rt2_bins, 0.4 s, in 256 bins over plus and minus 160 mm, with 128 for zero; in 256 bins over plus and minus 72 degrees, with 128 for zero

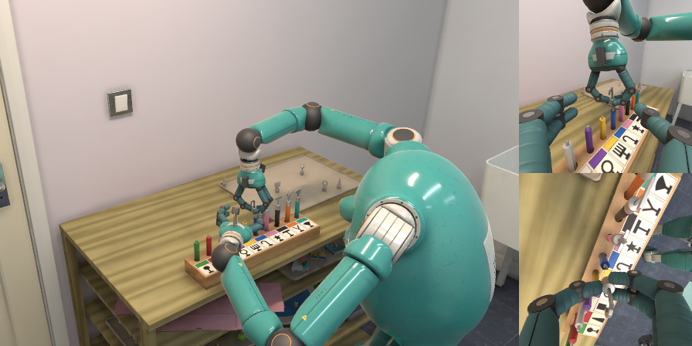R 458 -57 136, -10 1 -100, -99 9 10, 6, tips 0 -11 128, 12 12 130, -12 12 131. L 454 45 184, 18 -98 -5, -98 -18 -7, 80, tips 0 49 145, 12 -48 147, -12 -48 147. Base. Camera -15 1279 977, 29 -85 -45, -94 -34 3

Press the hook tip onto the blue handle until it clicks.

0 128 129 124 128 128 129 255 128 128 128 128 127 127 128 128 128 128 128 128 128 128 128 93 128 128 128 128 128 128 128 128 128 128 128 128
